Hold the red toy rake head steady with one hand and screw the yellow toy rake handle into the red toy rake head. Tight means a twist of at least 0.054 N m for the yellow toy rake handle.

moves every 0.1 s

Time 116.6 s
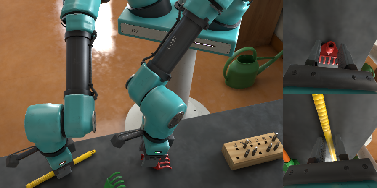C547 R445689361500600500444500583025 L502686368482598497484500599040

L500503500
hold
R500500500
R500500500500501500475 L500500500500500500460
hold
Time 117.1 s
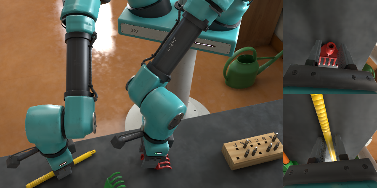C547 R445690361500600500444500583022 L502687368482598497484500599036

R500500500500500500500
hold
hold
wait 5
L500499500
R500498500 L500498500
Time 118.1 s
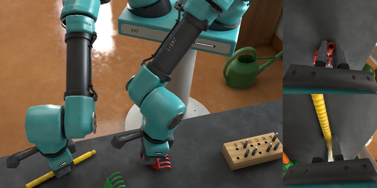C547 R445690361500600500444500583013 L502687368482598497484500599017

R500496500 L500496500
R500492500 L500492500
R500490500 L500489500
R500488500 L500487500
R500489500 L500488500
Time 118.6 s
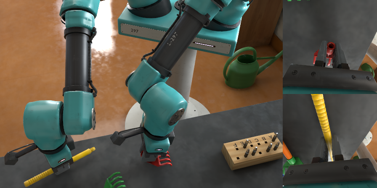C547 R445686361500600500444500583013 L503683368482598497484500599017

R500491500 L500492500
R500494500 L500496500
L500498500
hold
hold
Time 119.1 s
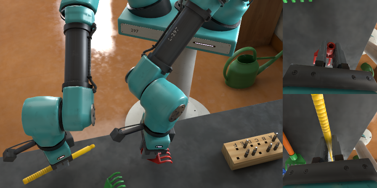C547 R445683361500600500444500583013 L503680368482598497484500599017

hold
R501499500500502500500 L500499500500501502500
R502496501501504499500 L499497500500502504500
R503493502503508498500 L499494501501503508500
R503490502504511497500 L498493502501504511500
